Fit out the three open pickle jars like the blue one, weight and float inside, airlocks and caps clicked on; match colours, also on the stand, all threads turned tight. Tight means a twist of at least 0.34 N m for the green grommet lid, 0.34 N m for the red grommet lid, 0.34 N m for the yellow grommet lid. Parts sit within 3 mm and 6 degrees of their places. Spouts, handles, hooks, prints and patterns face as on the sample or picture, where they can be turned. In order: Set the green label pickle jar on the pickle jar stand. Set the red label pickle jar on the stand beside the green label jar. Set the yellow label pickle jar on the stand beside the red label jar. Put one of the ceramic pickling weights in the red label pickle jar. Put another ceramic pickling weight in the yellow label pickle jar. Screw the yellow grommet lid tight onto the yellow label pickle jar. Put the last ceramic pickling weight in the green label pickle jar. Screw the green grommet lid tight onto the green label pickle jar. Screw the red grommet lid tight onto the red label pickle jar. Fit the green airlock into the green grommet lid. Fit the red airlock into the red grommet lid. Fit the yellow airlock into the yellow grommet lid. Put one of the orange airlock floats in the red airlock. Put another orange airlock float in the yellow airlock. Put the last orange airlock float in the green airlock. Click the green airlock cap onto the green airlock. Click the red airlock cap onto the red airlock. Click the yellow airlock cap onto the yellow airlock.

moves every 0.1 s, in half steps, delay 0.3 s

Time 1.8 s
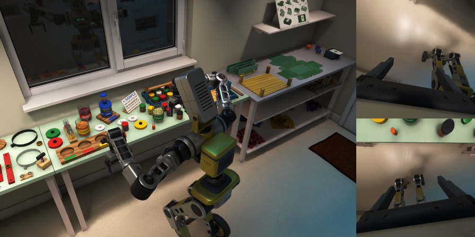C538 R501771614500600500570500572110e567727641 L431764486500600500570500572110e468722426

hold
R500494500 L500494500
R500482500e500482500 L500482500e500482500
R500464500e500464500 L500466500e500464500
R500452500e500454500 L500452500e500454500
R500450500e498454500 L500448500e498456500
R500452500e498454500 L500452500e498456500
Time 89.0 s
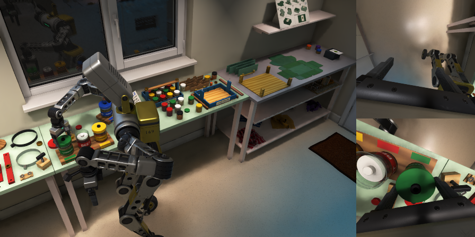C538 R326797568499600500452500412092e352737635 L415745434500600500475500597110e485703434

R500536502500584500500e502520498
R500536502500576500500e502514500
R500536502500562500500e502514500
R500536502500546500500
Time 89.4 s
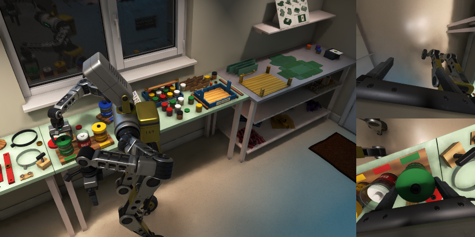C538 R326797568499600501408500460092e352738634 L415745434500600500475500597110e485703434

R500536500500528500500
hold
hold
R502528502500504500500
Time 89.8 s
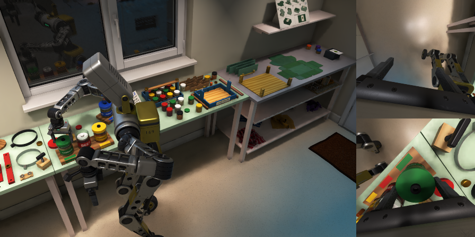C538 R325797567500600501400500496092e352739634 L415745434500600500475500597110e485704434

R502518502500502500500
R502510502
R502502502500500500518
R500500502
hold
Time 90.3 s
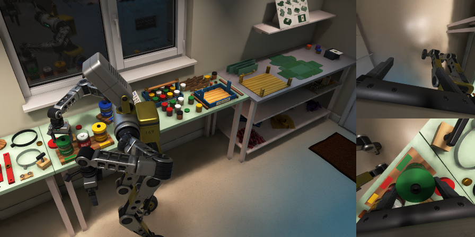C538 R325797567500600501400500497092e352739634 L415745434500600500475500597110e485704434

R500500500
R500498500
R500488500
R500474500500498500500
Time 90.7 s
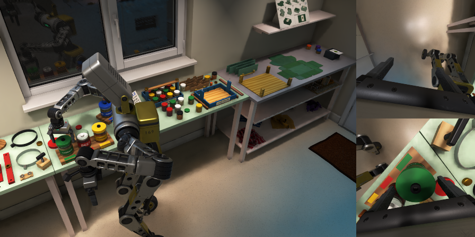C538 R326797568500600501400500497110e352739635 L415745434500600500475500597110e485704434

R500458500500494500500
R496450504500488500500
R485462512500464500500
R473484523500440500500
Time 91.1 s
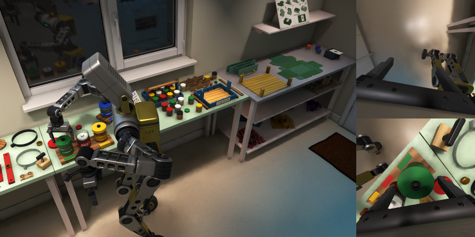C538 R326793568500600501400500496110e352737635 L415745434500600500475500597110e485704434

R460500534500424500500
R452508539500418500500
R449514543500414500500
R447518547500414500500
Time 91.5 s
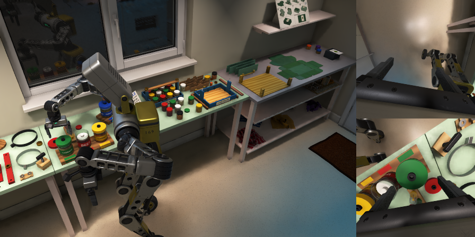C538 R322787571500600500406500465110e352734636 L415745434500600500475500597110e485704434

R447524547500414500500
R445532546500414500500e500502500
R445548546500414502500
R449562543500420502500
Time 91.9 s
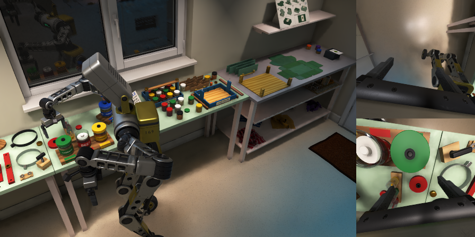C538 R310790581500600500445500417110e354735638 L415745434500600500475500597110e485704434

R462578532502438500500
R476582520500460502500
R489568509500480502500
R498546504
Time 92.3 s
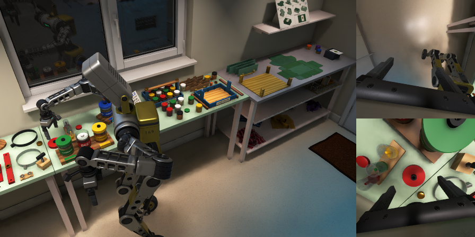C538 R299801590500600500501500400110e354737638 L415745434500600500475500597110e485704434

R498524500
R500512500
hold
hold
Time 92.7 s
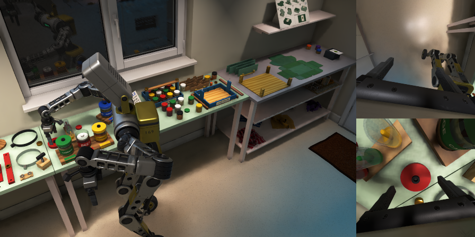C538 R297814592500600500514500401110e353743635 L415745434500600500475500597110e485704434

hold
R500510500
R500522500
R502536498
R502542498
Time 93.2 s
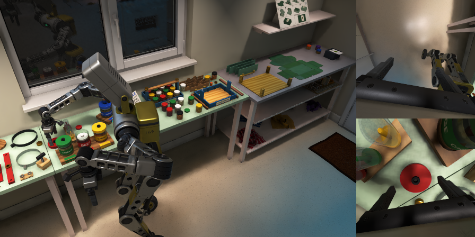C538 R297815592499600500514500401110e353743635 L415745434500600500475500597110e485704434

R500536500
R498524502
R500512500
R500504500500500500460
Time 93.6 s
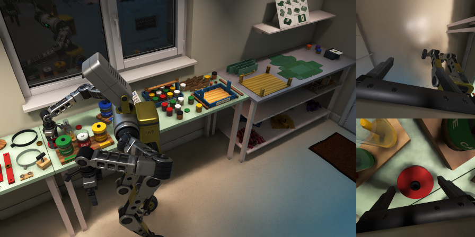C538 R297822592500600500514500401110e353746634 L415745434500600500475500597110e485704434

R500500500500500500460
R500500500500500500460
R500500500500500500490
R500498500500500500490
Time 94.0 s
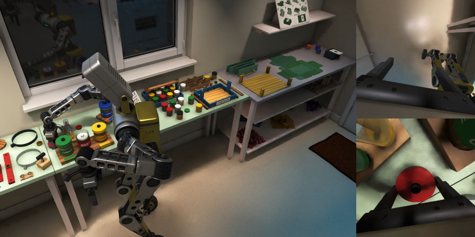C538 R297825592500600500514500401092e353748633 L415745434500600500475500597110e485704434

R500488500500496500490
R500472500500490500500
R502446498500480500500
R508426499500468500500
R516410498500456500500
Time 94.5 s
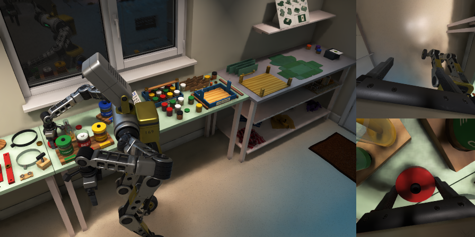C538 R297823592500600500516500401092e353747633 L415745434500600500475500597110e485704434

R526402497500448498500
R541404494500444498500
R555412492500442500500
R572430488500440500500e524464537
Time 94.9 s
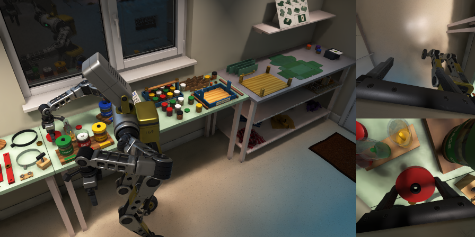C538 R300806592499600500542500409092e354741637 L415745434500600500475500597110e485704434

R586446485500442498500e526476535
R598468486500446498500e527486531
R604484485500450498500
R606492483500454498500
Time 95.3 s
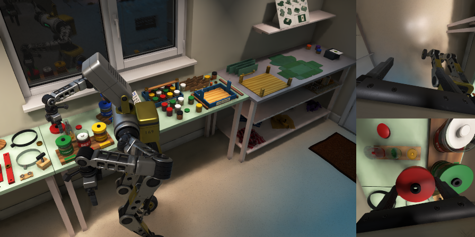C538 R313789590499600500577501436092e358733645 L415745434500600500475500597110e485704434

R604498483500456498500
R596506484500460498500
R582512487500466498500
R551522491498480498500
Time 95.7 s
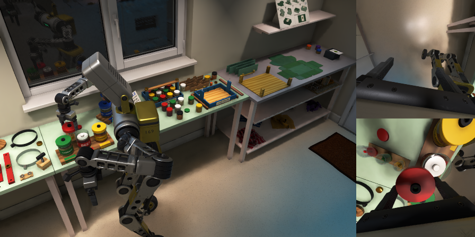C538 R335785586499600500595501468092e364731652 L415745434500600500475500597110e485703434

R521528496498492498500
R504522498
R500510498
R500504500
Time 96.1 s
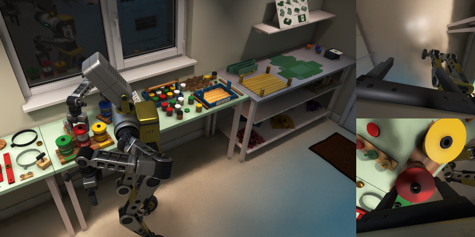C538 R349788584500600499599500488092e367732654 L415745434500600500475500597110e485703434

hold
R500500500
hold
R500500500
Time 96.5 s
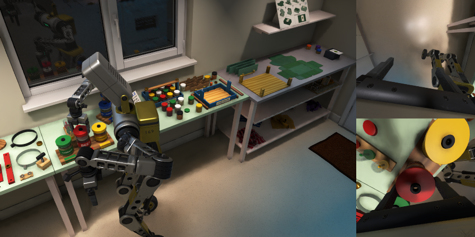C538 R349790584500600499599500488092e367733654 L415745434500600500475500597110e485703434

R500508500
R502518502
R500522502
R500522500
R500520498
R500518500500502500500
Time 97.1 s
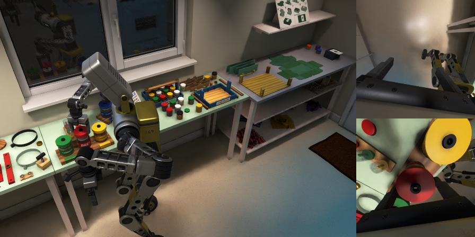C538 R349792584500600499599500488092e367734654 L415745434500600500475500597110e485703434

R500512502500516500500
R500512502500536500500
R500512500500560500500
R500512500500578500500e498502498
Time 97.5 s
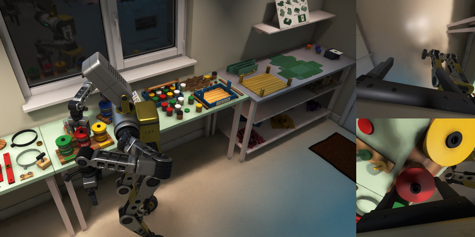C538 R349796584500600500599500488092e367735654 L415745434500600500475500597110e485703434

R500512500500594500500
R500512500500604500500
R500514500500610500500
R500514500500610500500e498502498
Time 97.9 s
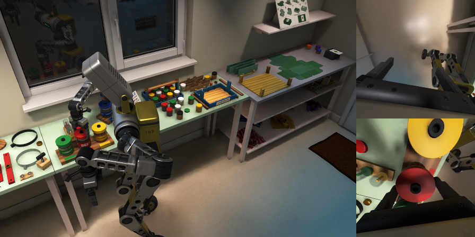C538 R349796584500600500587500450092e367735654 L415745434500600500475500597110e485703434

R500514500500610500500
R500512500500610500500
R500512500500610500500
R500514500500610500500
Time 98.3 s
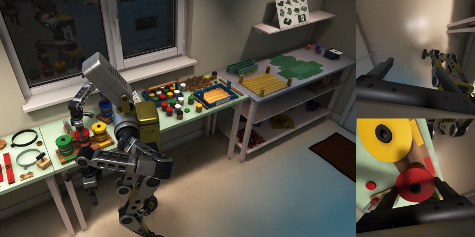C538 R349796584499600500527500404092e367736654 L415745434500600500475500597110e485703434

R500512500500610500500
R500512500500608500500e500504500
R500512500500600500500e500504500
R500512500500588500500e500504500
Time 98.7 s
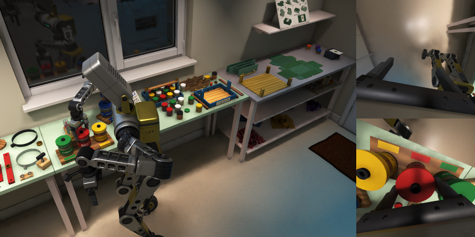C538 R349796584500600500449500414092e367737654 L415745434500600500475500597110e485703434

R500512500500570500500e500504500
R500512500500552500500
R500512500500528500500
R500512500500510500500
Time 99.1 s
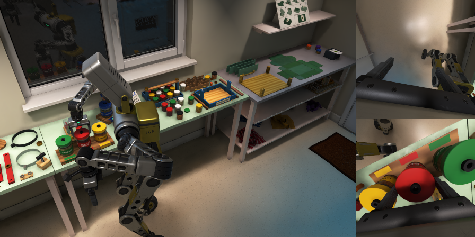C538 R349796584500600501405500469092e367737654 L415745434500600500475500597110e485704434

hold
hold
R500506500
R500502500500500500510
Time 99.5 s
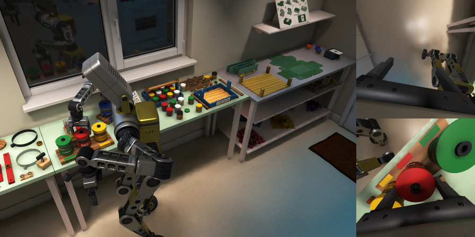C538 R349796584500600501400500492092e367738654 L415745434500600500475500597110e485704434

R500500500500500500509
R500500500500498500500
R500498500500486500500
R500500500500468500500
R500500500500446500500
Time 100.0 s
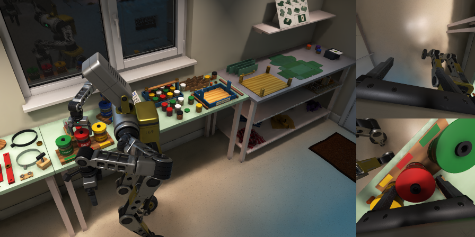C538 R349796584500600501400500492101e367738654 L415745434500600500475500597110e485704434

R500500500500428500500
R500500500500414500500
R500500500500404500500
R500500500500400500500e500492502
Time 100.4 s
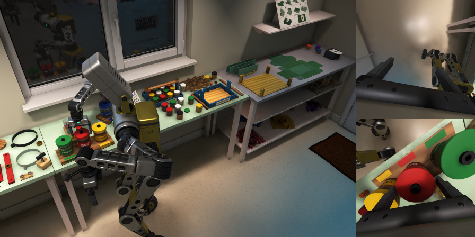C538 R349796584500600501405500469101e367738654 L415745434500600500475500597110e485704434

R500500500500400500500
R500500500500400500500
R500500500500400500500
R500500500500400500500
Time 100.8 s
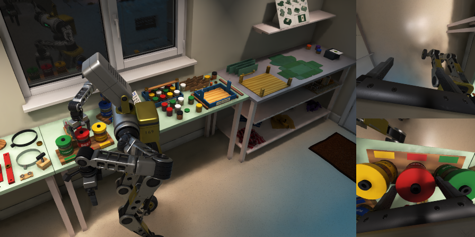C538 R349796584500600500446500416101e367737654 L415745434500600500475500597110e485704434

R500500500500400500500
R500502500500400500500e500494500
R500502500500398500500
R500500500500398500500
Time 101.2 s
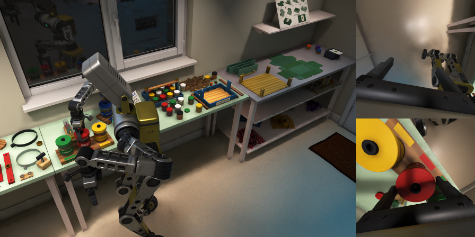C538 R349796584500600500517500401101e367737654 L415745434500600500475500597110e485704434

R500500500500400500500
R500500500500400500500
R500500500500402500500e500492502
R500500500500408500500
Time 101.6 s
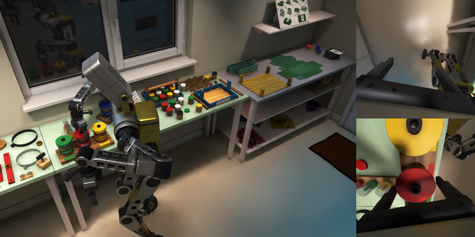C538 R349796584500600500579500439101e367736654 L415745434500600500475500597110e485703434

R500500500500420500500
R500500500500438498500
R500500500500454498500
R500500500500476500500
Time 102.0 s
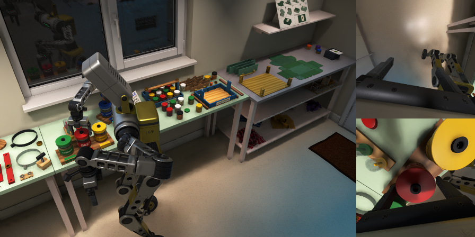C538 R349796584500600500600500506101e367735654 L415745434500600500475500597110e485703434

R500500500500492500480
hold
hold
R500500500
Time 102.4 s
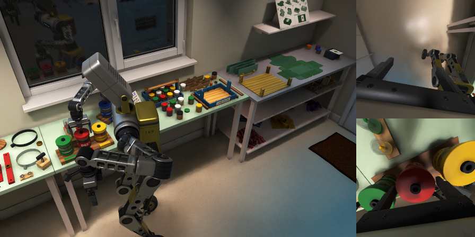C538 R349796584500600500592500540101e367735654 L415745434500600500475500597110e485703434

R500500500500504500500
R500506500500516500500
R500510500500534500500
R500512500500554500500
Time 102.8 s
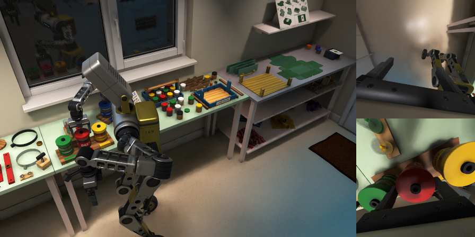C538 R349796584500600500591500541092e367735654 L415745434500600500475500597110e485703434

R500512500500572500500
R500512500500586500500
R500512500500596500500e500502500
R500512500500600500500
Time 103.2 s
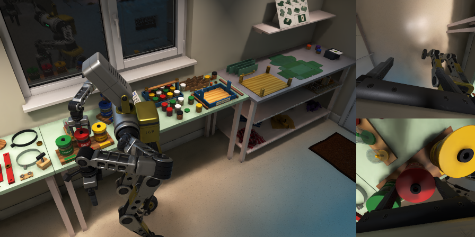C538 R349796584500600500599500512092e367735654 L415745434500600500475500597110e485703434

R500512500500600500500
R500512500500600500500
R500514500500600500500
R500516500500602500500
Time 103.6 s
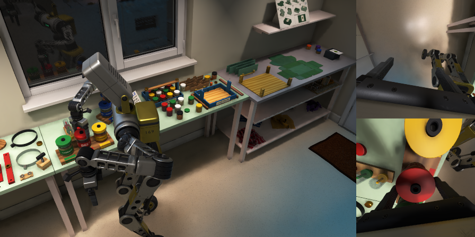C538 R349797584500600500584500446092e367736654 L415745434500600500475500597110e485703434

R500518500500602500500e498502498
R500522500500600500500
R500524500500600500500
R500526500500602500500
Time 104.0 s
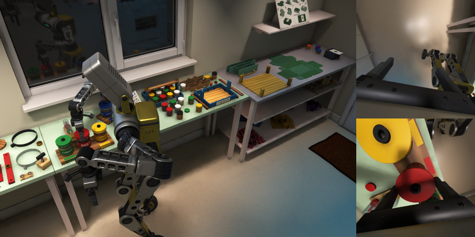C538 R349797584500600500526500403092e368737654 L415745434500600500475500597110e485703434

R500528500500602500500
R500530500500600500500
R500532500500598500500
R500532500500592500500e500508500
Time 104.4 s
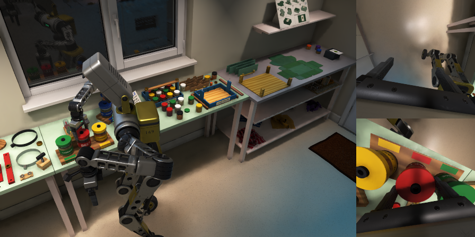C538 R349797584500600500454500411092e367737654 L415745434500600500475500597110e485704434

R500532500500582500500
R500530500500566500500
R500530500500550500500
R500530500500530500500
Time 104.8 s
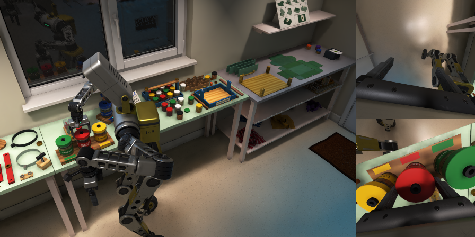C538 R349797584500600500409500459092e367738654 L415745434500600500475500597110e485704434

hold
hold
R500522502
R500516502500504500500
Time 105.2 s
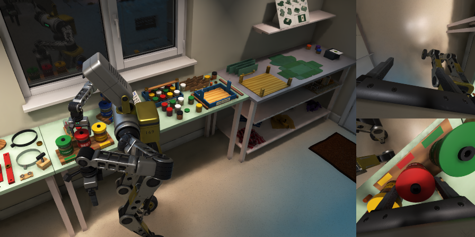C538 R349797584500600500401500485092e367739654 L415745434500600500475500597110e485704434

R500508502500502500500
R500502502500500500518
R500500502
hold
hold
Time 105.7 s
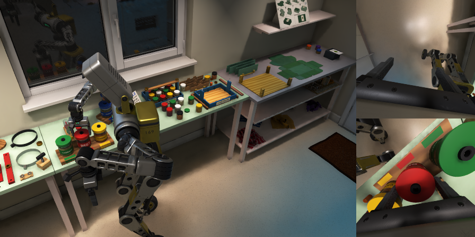C538 R349797584500600500401500485092e367739654 L415745434500600500475500597110e485704434

R500498500
R500488500
R498472502
R496456504500498500500
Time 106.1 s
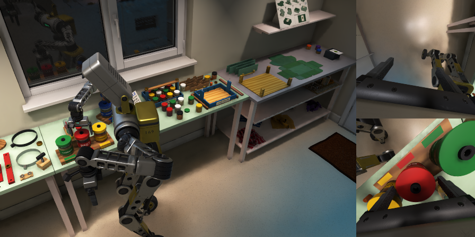C538 R349797584500600500401500485110e367739654 L415745434500600500475500597110e485704434

R491448509500494500500
R469464529500486500500
R442486550500480500460
R426506566500476500460
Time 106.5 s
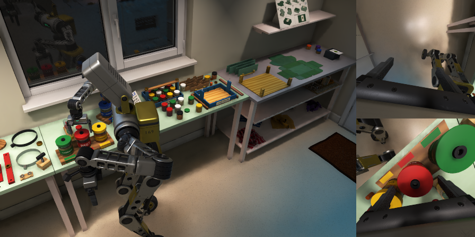C538 R349791585500600500401500485110e368737654 L415745434500600500475500597110e485704434

R420514572500474500460
R418520574500474500500
R418524574500474500500
R422528570502476502500
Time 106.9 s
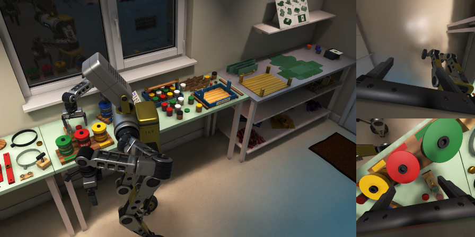C538 R338787594500600500404500472110e372734658 L415745434500600500475500597110e485704434

R433530559502480502467
R458534538502486502500e492498495
R480534516e494502495
R494524503500498502500e498506498
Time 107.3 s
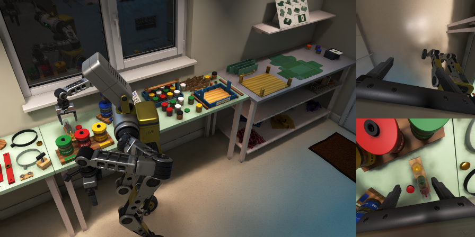C538 R321792610500600500411500455070e373735659 L415745434500600500475500597110e485704434

R500514500
hold
R500502500
hold
